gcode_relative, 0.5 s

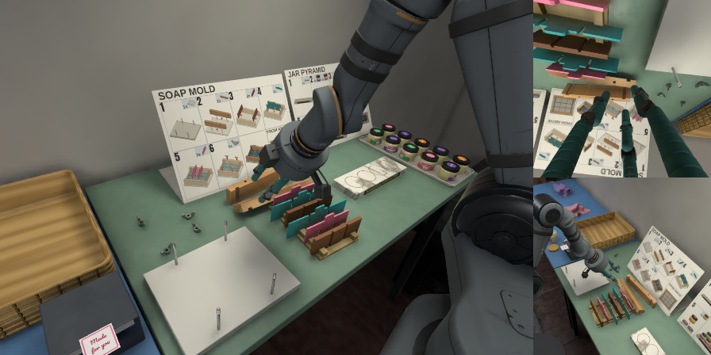R 522 -184 123, 53 -13 -84, -50 75 -43, 48. Base. Camera 163 255 539, 52 -64 -57, -74 -67 8

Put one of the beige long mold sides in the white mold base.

G91 G1 X-0.3 Y4.1 Z-16.8 A-22.7 B2.1 C28.3 S47.8
